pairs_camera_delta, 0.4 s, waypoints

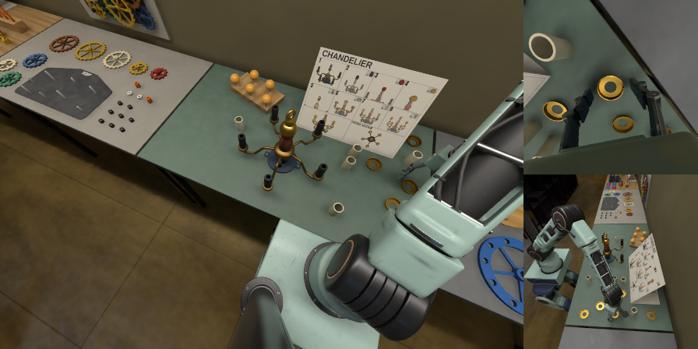R 559 38 707, -1 44 90, 63 70 -34, 82. Base. Camera 683, 0 -44 -90

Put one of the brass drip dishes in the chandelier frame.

position x=+0 y=+1 z=+2 rotation rx=+0.2 ry=-0.1 rz=-0.4 grip=-31 | base forward=+0 left=+0 turn_left=+0.0
